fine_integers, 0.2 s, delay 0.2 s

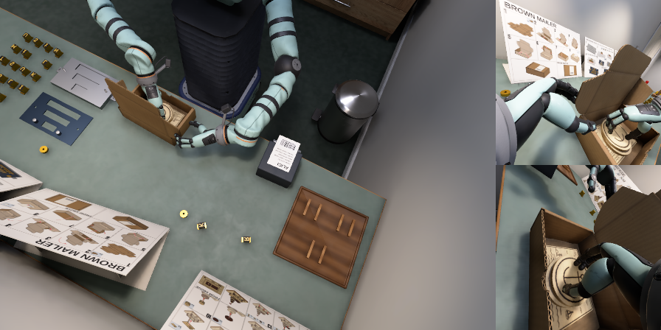R 593 80 41, 1 1 -100, 75 66 1, 39, tips 12 13 104, 18 65 105, 4 65 105. L 649 221 127, -21 -88 -43, -97 24 -1, 49, tips 13 -9 105, 18 -70 105, 3 -70 106. Base. Camera 990 531 1022, -34 -9 -93, -44 89 8
59324,8006,4066,12936,28597,140,3949,1241,1298,10423,1787,6473,10546,374,6542,10525,64913,22103,12668,13063,-16717,8310,4898,1309,-877,10501,1778,-7046,10527,343,-7025,10551,0,0,0

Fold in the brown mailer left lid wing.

59317,7922,2883,12966,28596,47,4034,1251,1315,10507,1807,6599,10585,397,6561,10580,60845,21487,11761,12992,-16681,8313,4907,1310,-856,10499,1782,-6991,10590,342,-7007,10548,-6,-12,0
